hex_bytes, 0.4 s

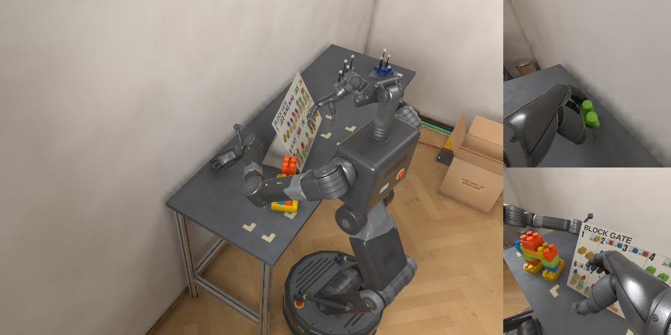R 315 1304 1536, -11 84 -53, -99 -2 17, 80, tips 15 -1 124, 21 94 125, 4 94 125, -13 95 122, -28 96 107. L -149 1495 1485, -35 80 49, 81 0 58, 50, tips 15 -15 124, 21 -79 125, 4 -80 126, -13 -71 121, -27 -73 109. Base. Camera 1540, 0 72 69, 100 0 0

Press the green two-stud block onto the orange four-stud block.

8037FE8008008008002AB8008008008008008008008008008008008008008008008AC89D54A64B806A52A067FB8578208067C680E7FE7DF810800800800800800800800800800
